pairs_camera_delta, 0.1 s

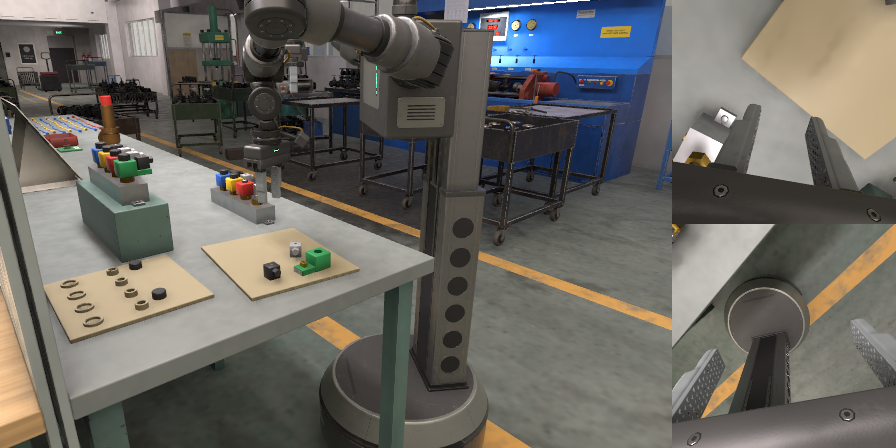R -130 -413 1440, 0 94 33, -13 -33 94, 110. L -153 -66 1094, 0 94 34, -49 29 -82, 40. Base. Camera 1253, 0 -94 -33

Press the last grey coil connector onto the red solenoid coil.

R: position x=+0 y=+0 z=+0 rotation rx=+0.1 ry=+0.0 rz=+0.0 | L: position x=+25 y=+28 z=-43 rotation rx=-0.1 ry=+19.6 rz=+6.6 | base forward=+0 left=+0 turn_left=+0.0
